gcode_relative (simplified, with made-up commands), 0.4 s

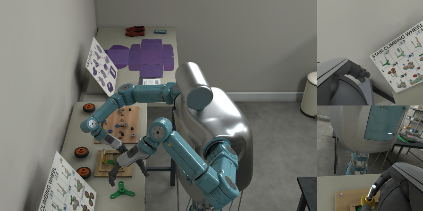R 384 -241 44, -36 -24 -90, -58 81 1, 11, tips 18 28 107, 18 63 108, 6 45 66. L 464 327 423, 0 0 -100, -100 0 0, 96, tips 15 12 123, 21 -106 124, 4 -106 125. Base. Camera 668 1327 1437, -24 -78 -58, -96 29 0

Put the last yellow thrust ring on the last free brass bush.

T1 G91 G1 X-0.1 Y-0.2 Z-34.1 A0.0 B0.0 C0.0 S6.9
